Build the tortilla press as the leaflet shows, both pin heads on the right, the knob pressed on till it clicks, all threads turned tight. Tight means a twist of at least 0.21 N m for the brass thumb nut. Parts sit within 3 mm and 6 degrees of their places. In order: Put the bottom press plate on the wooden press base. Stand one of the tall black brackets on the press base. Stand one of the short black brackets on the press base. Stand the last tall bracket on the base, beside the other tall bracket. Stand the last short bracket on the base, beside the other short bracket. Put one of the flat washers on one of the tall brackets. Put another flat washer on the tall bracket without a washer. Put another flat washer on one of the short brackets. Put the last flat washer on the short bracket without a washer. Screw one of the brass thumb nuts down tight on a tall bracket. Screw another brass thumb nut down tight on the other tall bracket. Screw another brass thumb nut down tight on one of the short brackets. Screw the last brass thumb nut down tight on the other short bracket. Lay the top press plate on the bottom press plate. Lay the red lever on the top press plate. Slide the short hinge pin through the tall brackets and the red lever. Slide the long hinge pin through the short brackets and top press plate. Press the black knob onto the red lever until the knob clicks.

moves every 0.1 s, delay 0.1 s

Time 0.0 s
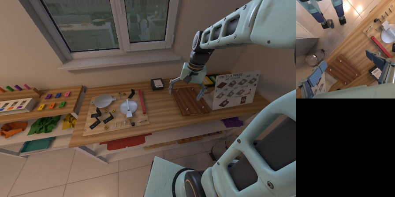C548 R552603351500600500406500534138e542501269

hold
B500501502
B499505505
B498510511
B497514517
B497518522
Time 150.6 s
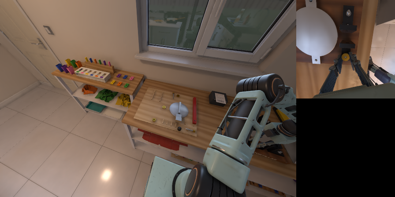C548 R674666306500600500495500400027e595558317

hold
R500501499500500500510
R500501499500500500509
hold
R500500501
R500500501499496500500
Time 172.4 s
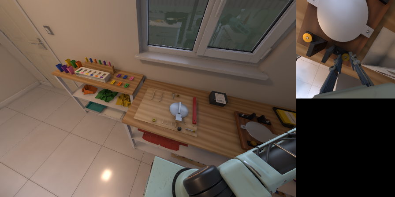C548 R707666293500600500596500527027e624569282

R500500499500555500500
R500500499500555501500
R500500499500555501500
R500500499500555500500
R500500500500555500500
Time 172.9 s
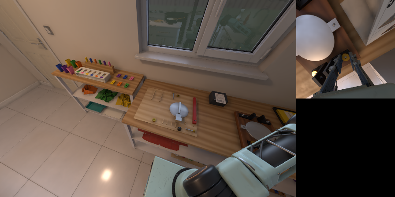C548 R708666293500600500578500438027e623570285

R500500500500551501500
R500500500500532501500
R500500500500511500500
R500500500500502500500
hold
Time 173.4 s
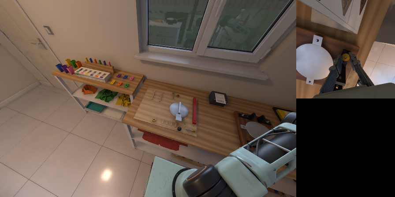C548 R708666293500600500520500402027e623572287

hold
R500500500500500500510
R500500500500500500509
hold
hold
R499501500500496500500
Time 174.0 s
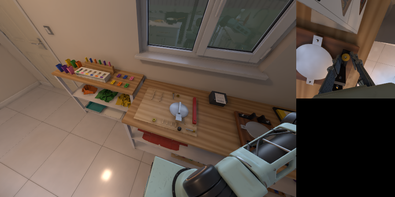C548 R708666293500600500520500402036e623572287

R499500500500477500500
R500500500500456500500
R501499500500446500500
R500499500500445500500
R500499499500445500500
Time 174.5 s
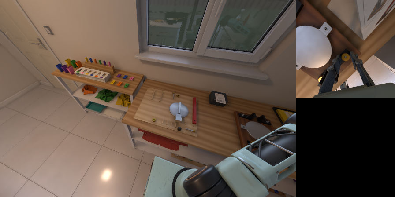C548 R707666293500600500568500427036e623571285

R500500500500444500500
R500500500500444500500
R500500500500445500500
R500500500500445500500
R500499501500445500500
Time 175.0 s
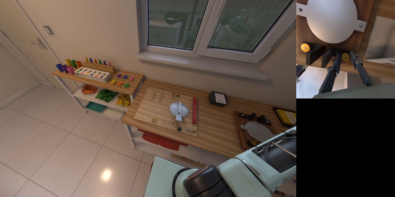C548 R707666293500600499598500522036e624569282

R500499500500445500500
R500500500500445500500
R500501500500445501500
R500500500500445501500
R500500500500445500500
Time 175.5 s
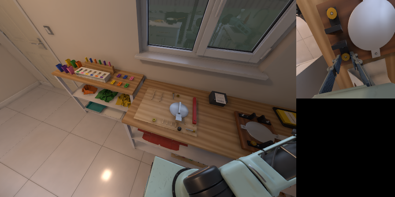C548 R707666293500600500539500592036e625568278

R500500499500444500500
R499500500500444500500
R500500500501445500500
R500500500500445500500
R500500500500445500500
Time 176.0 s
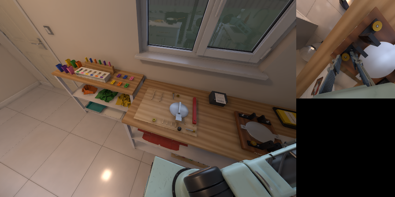C548 R707666293500600500432500573036e626567274

R500500500500445500500
R500500500500445500500
R500500500500445500500
R500500500500445500500
R500500500500445500500
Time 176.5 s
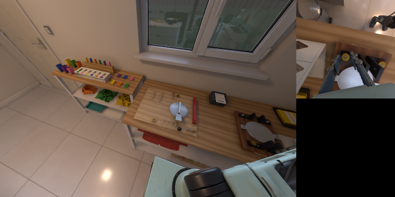C548 R707666293500600500403499478036e627568270

R500500500500445500500
R500500500500445500500
R500500500500445500500
R500501500500444500500
R500501500500449500484
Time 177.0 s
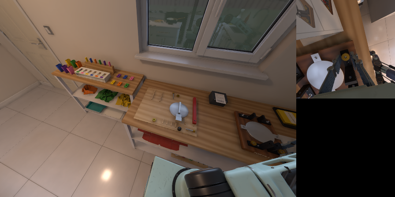C548 R707666293500600499461499408036e628569267

R500500500500469500500
R500499500500489500500
hold
hold
hold
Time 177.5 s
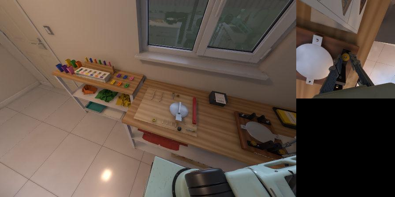C548 R707666293499600499520499402027e629569265

R500499500500504500500
R500499500500523500500
R500500500500544500500
R500500500500553500500
R500500500500555500500
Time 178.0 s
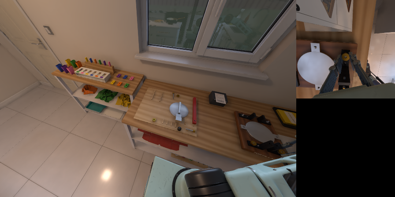C548 R707666293499600500485500401027e629569266

R500500500500555500500
R500500500500555500500
R500500499500555500500
R500500499500555500500
R500500499500555500500
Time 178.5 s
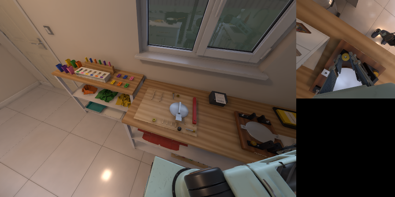C548 R707666293499600500411499454027e628568270

R500500500500555500500
R500500500500556500500
R500500500500555500500
R500500499500555500500
R500500499500556501500
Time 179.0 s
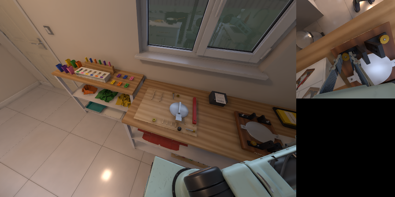C548 R707666293500600500422500562027e626567274

R500500500500555501500
R500500500500555500500
R500500500500556500500
R500500500500555500500
R500500500500555500500
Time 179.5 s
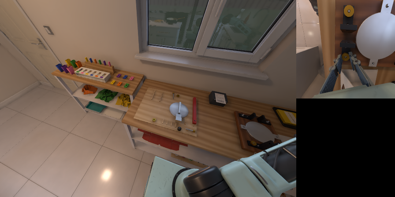C548 R707666293500600500515500599027e625568278

R500500500500556501500
R500500500500555501500
R500500500499555500500
R500500500499555500500
R500500500500555500500
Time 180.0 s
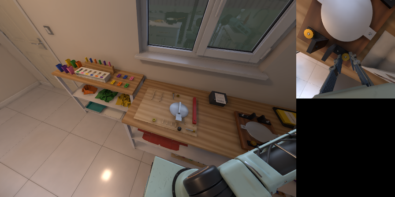C548 R707666293500600500593500536027e624569282

R500500500500555500500
R500500500500555500500
R500500500500555500500
R500500500500555500500
R500500500500555500500
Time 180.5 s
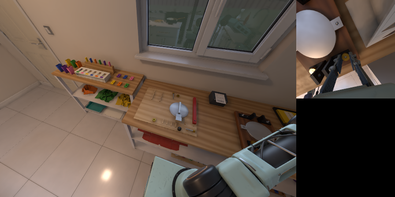C548 R707666293500600500578500437027e623571285

R500500500500552501500
R500500500500533501500
hold
hold
R500500500500500500500
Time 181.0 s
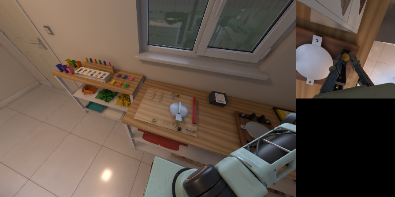C548 R707666293499600500519500402027e623572287

hold
R500500500500500500510
R500500500500500500509
hold
hold
R500500500500496500500
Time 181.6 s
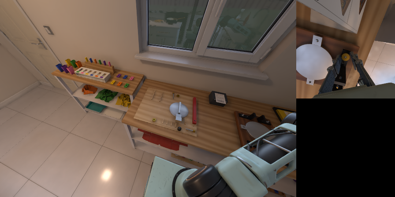C548 R707666293500600500519500402036e623572287

R500500500500477500500
R500499500500456500500
R500499500500446500500
R500499499500445500500
R501500499500445500500
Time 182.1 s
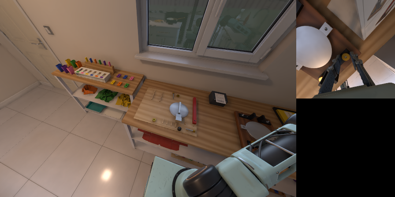C548 R707666293499600500567500426036e624571285

R500500500500445500500
R500500501501445500500
R500499500501445500500
R500500500500445500500
R500500500500445500500
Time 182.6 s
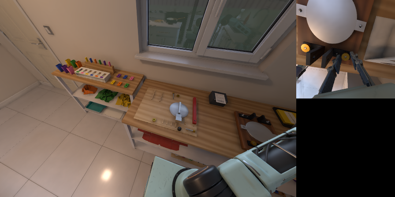C548 R708666293500600500598500522036e624569282

R500500500500445500500
R500499500500446500500
R500500500500446500500
R500500500500444500500
R500500500500445500500
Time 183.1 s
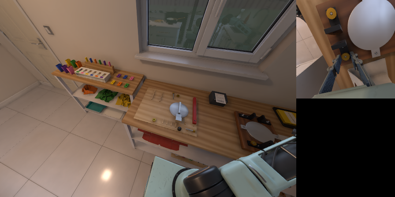C548 R708666293500600500530500595036e625568278

R500500500500445500500
R500500500500445500500
R500500500500444500500
R500500500500445500500
R500500500500445500500
